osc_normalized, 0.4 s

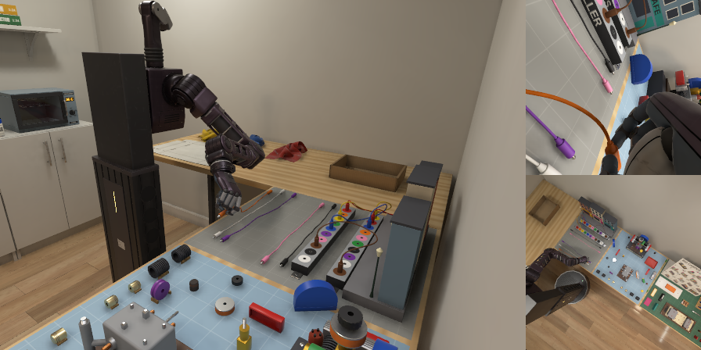R -108 -491 75, -47 3 -88, -7 -100 1, 2, tips 14 29 90, 15 50 91, 5 38 53, -8 36 47, -18 35 43. Base. Camera -679 -1054 490, 75 56 -35, 61 -79 3

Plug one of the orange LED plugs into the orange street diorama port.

[0.283, -0.357, 0.234, -0.069, -0.383, -0.272, 1.00, 0.001, 0.007, -0.004, 0.006, -0.006, -0.001, 0.000, 0.000, 0.000, 0.000, 0.000, 0.000, 0.000, 0.000, 0.000, 0.000, 0.000, 0.000]
